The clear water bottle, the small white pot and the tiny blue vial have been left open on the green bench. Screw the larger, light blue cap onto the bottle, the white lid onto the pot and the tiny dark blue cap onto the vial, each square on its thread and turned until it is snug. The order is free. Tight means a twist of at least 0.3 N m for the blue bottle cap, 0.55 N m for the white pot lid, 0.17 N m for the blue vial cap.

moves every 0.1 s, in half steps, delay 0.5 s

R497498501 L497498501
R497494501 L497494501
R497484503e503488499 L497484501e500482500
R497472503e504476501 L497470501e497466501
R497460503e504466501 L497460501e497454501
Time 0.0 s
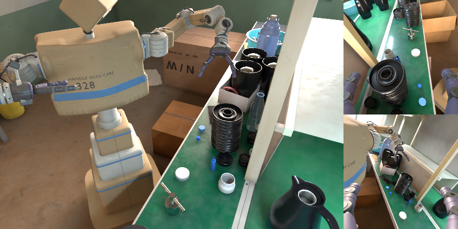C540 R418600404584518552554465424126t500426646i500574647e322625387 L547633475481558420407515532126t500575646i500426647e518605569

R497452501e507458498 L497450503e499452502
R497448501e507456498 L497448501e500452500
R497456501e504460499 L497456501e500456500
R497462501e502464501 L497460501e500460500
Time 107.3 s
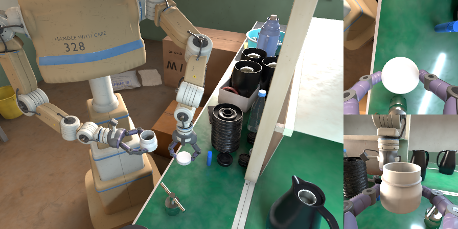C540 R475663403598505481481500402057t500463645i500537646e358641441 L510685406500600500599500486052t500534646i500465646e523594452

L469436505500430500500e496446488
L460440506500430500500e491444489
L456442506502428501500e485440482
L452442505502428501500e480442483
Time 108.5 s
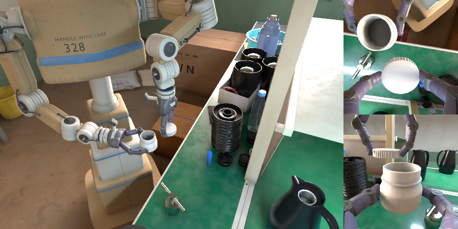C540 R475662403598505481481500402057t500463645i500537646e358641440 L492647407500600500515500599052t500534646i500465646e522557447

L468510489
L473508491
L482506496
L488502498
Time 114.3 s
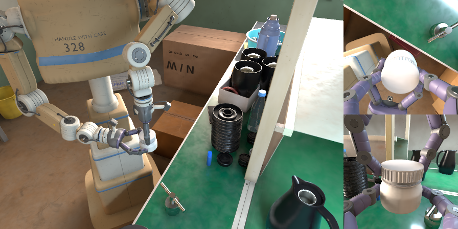C540 R475663403598505481481500402057t500464646i500537646e358641441 L476652402500600500502500400052t500534646i500465646e503550440

L497498503500602500500e500502500
L499498504500594500500
L499500504500582500500e503506499
L499498502499560502500
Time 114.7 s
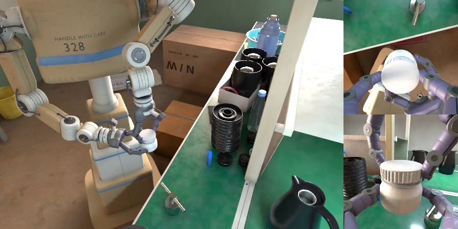C540 R475663403598505481481500402057t500463646i500537646e358641441 L476652402500600501425501434052t500534646i500465646e502550440

Ri500459486 L499498502499540502500
hold
hold
L497498501500508500500
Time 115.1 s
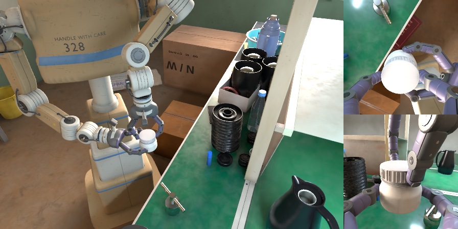C540 R475663402598505480480500402057t500462646i500536645e358641442 L476652402501600501400501497052t500534646i500465646e502550440

hold
hold
L499498504
hold
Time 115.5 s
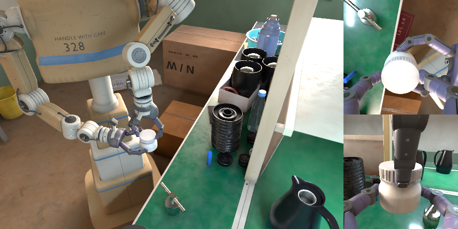C540 R475663402597505478478500402057t500461646i500535645e358641442 L476652402500600500402500518052t500534646i500465646e502550440

Ri500460487 Lt500485497i500523495
Lt500501500i500501500
L499498502498510499500t500502500i500498500
Lt500504500i500497500
L499500504498506499500t500510500i500491500
L499500504493502502500t500512500i500489500
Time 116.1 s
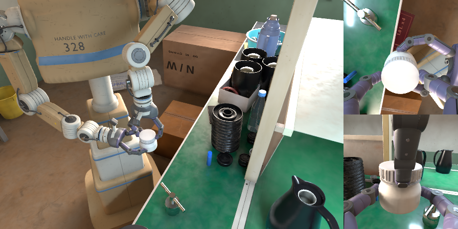C540 R475663402597505478478500402057t500461646i500535645e358641443 L476652402500600500402500519052t500534646i500465646e502550440

Ri500458485 L501504504484502503500t500508500i500493500
L502506507475502506500t500502500
L501508509468500508500e558512521
L501510509463498509500e566526524
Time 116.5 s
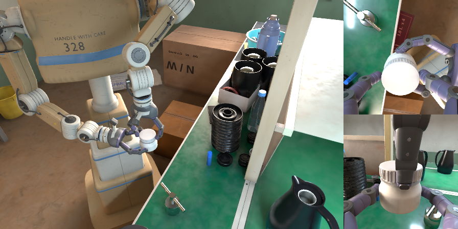C540 R475663403598505480480500402057t500462646i500536645e358641442 L476652402500600500402500521058t500537646i500462646e502550440

L501512509463500509500e560536522
L501512509461500508500
L499512508461500508500e556550527
L499512508463500509500e560566530
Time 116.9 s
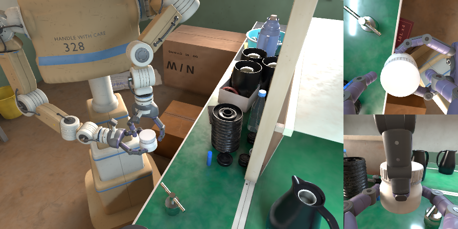C540 R475663403598505481481500402057t500463646i500537646e358641441 L476654402497599486403500523078t500548646i500453647e511551443

L500512506463500509500
L500512506463500509500
L500510506468498506500
L503506505478498503500
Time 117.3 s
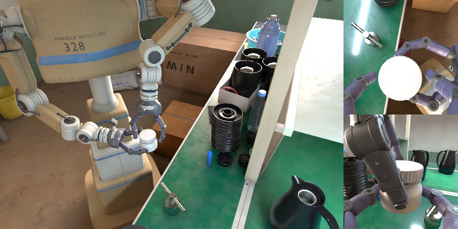C540 R475663403598505481481500402057t500463646i500537646e358641440 L476656403492593463403500522077t500547646i500453647e520556446

L501502503487500502500
hold
hold
hold
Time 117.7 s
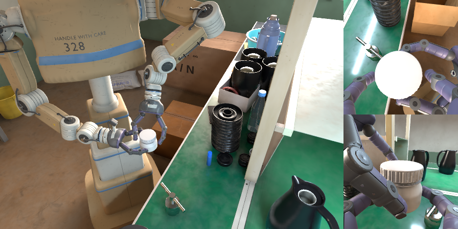C540 R475663403598505481481500402057t500463646i500537646e358641440 L476659404486579440403500522077t500547646i500453647e532570454

hold
hold
L496496501
hold
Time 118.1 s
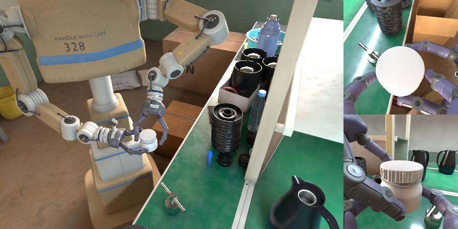C540 R475663403598505481481500402057t500463646i500537646e358641440 L477660404485572432402500522077t500547646i500453647e536577459

L496498501
hold
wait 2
L497496501500498500500t500494500i500505500
hold
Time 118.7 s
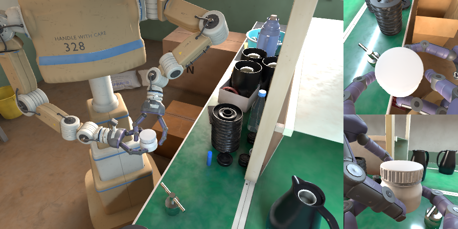C540 R475663403598505481481500402057t500463646i500537646e358641440 L476660404485572432402500522077t500547646i500453647e536577459

Lt500495500i500505500
Lt500495500i500505500
Lt500495500i500505500
Lt500495500i500505500
Lt500495500i500499500
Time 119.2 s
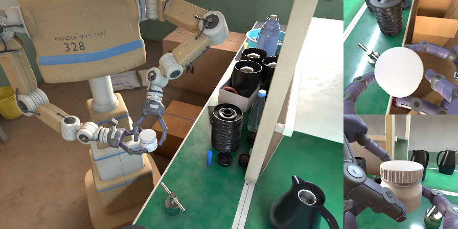C540 R475663403598505481481500402057t500463646i500537646e358641440 L476660404486572432402500521072t500544646i500455647e536577459

Lt500495499i500509499
Lt500489498i500519497
Lt500484497i500528494
Rt500524494i500467491 Lt500484497i500526494
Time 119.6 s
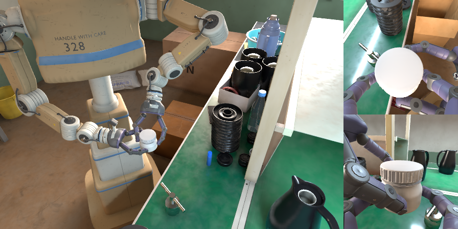C540 R475663403598505481481500402057t500463646i500537646e358641440 L476660404486572432402500521061t500538646i500460647e536577459

Rt500508499i500488499 L497498501500498500500t500482496i500527494
Rt500499500i500501500
Rt500497500i500503500 L497498501500498500500
Rt500495500i500504500
Rt500491500i500508500 L502496501
Ri500507500 L508494501
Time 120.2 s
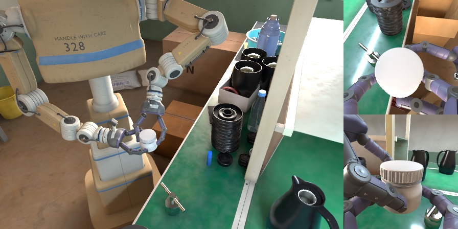C540 R475663403598505481481500402057t500463646i500537646e358641440 L476660404486572432402500521058t500537646i500462646e536577459

Rt500496500i500504500 L520490498
L531486495
L544488494
L553492492500496500500
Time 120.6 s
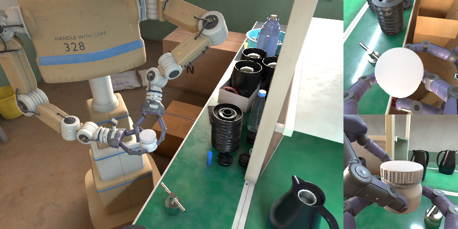C540 R475663403598505481481500402066t500458646i500541646e358641440 L476660404486572432402500520058t500536646i500462646e536577458

L563502489500490500500
L569514489500486500500
L573530490500478500500
L577544490499472497500
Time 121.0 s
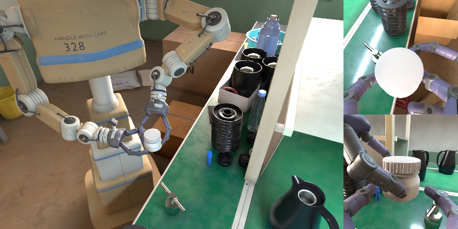C540 R475663403598505481481500402077t500453646i500546646e358641440 L482658403486572432402500520058t500536646i500462646e538575461

L577556490499466497500
L575562489500462500500
L566560490500462500500
L562556491501460498500
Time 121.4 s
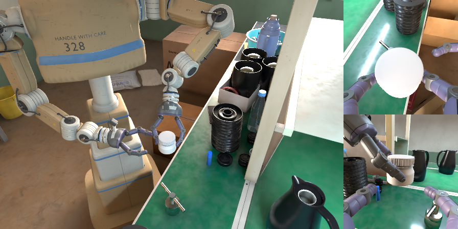C540 R475663403598505481481500402077t500453646i500546646e358641440 L498662400493572431400499509058t500536646i500462646e544576470

L554548490499460497500
L549544491499460497500
L543538491500460500500
L542534488500460500500
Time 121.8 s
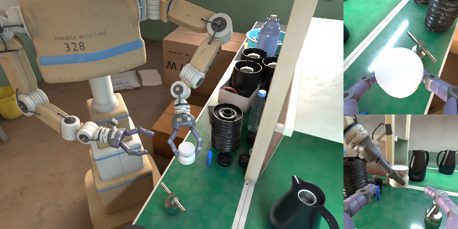C540 R475663403598505481481500402077t500453646i500546646e358641440 L513673398509572431401500486058t500536646i500462646e544582471

L544534487501460498500
L549534487501460498500
L554534488500462500500
L557534487500462500500
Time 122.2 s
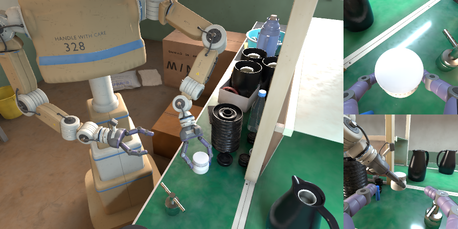C540 R475663403598505481481500402077t500453646i500546646e358641441 L527685395531572438411500455058t500536646i500462646e538594467

L554532488501468498500
L547530490501474498500
L537528491500480500500
L525526494500486500500
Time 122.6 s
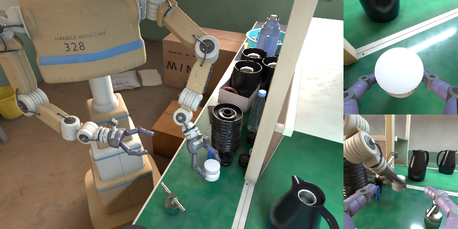C540 R475663403598505481481500402077t500453646i500546646e358641441 L537693393546572448425501434058t500536646i500462646e532600465

L514522496499492497500
L504518499
L499514502
L497508501500500500500
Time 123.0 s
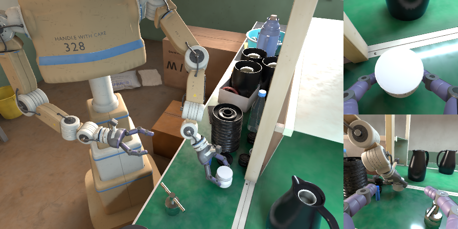C540 R475663403598505481481500402077t500453646i500546646e358641441 L549701391557572460441501419058t500536646i500462646e522608460

L497504503
hold
hold
hold
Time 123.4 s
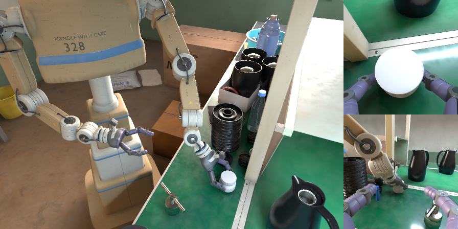C540 R475663403598505481481500402077t500453646i500546646e358641441 L552706390559572463446501416058t500536646i500462646e510614457

L497496503t500491499i500514498
L497496503500498500500t500501500i500501500
Lt500502500i500498500
Lt500504500i500496500e502500501
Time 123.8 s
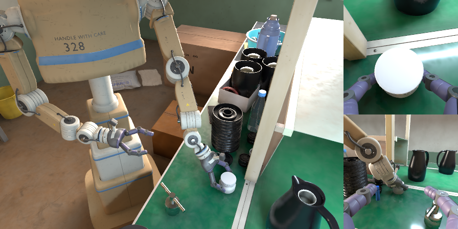C540 R475663403598505481481500402077t500453646i500546646e358641441 L552708390559572463446501416058t500536646i500462646e504617456

L495490503t500511500i500490500
L496482505t500516500i500485500
L493470508t500512500i500490500
L490460511t500505500
L488442511500502500500
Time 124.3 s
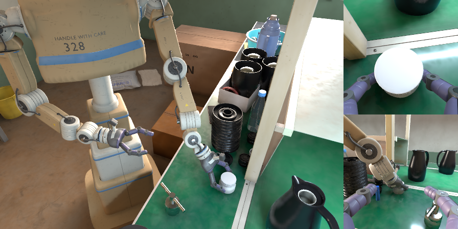C540 R475663403598505481481500402077t500453646i500546646e358641440 L552708389559572464447501415062t500539646i500460646e502617456

L486428510
L487420506
L490420505
L493426502
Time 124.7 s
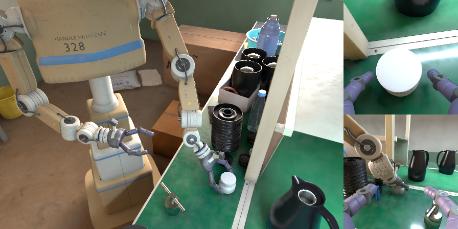C540 R475663403598505481481500402077t500453646i500546646e358641441 L551706390559572464447501415089t500553646i500447647e511614457

L497438501
L497456501
L497470501
L497484501
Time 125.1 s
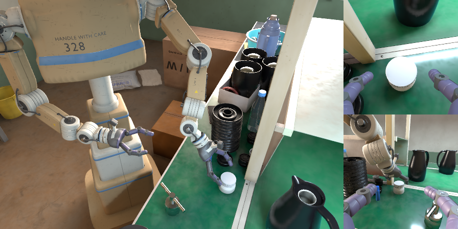C540 R475663403598505481481500402077t500453646i500546646e358641441 L549692392559572463446501416090t500553646i500447647e525605460

hold
hold
hold
L497496501
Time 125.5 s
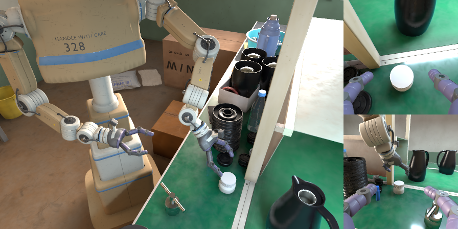C540 R475663403598505481481500402077t500453646i500546646e358641441 L548679392559572463446501416090t500553646i500447647e531599462

hold
hold
hold
hold
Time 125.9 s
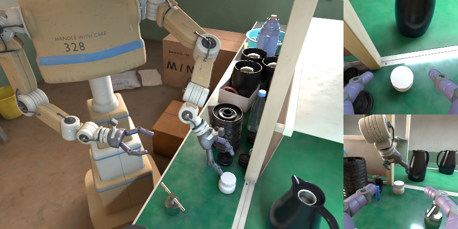C540 R475663403598505481481500402077t500453646i500546646e358641441 L548678392559572463446501416090t500553646i500447647e531598462

hold
hold
hold
hold
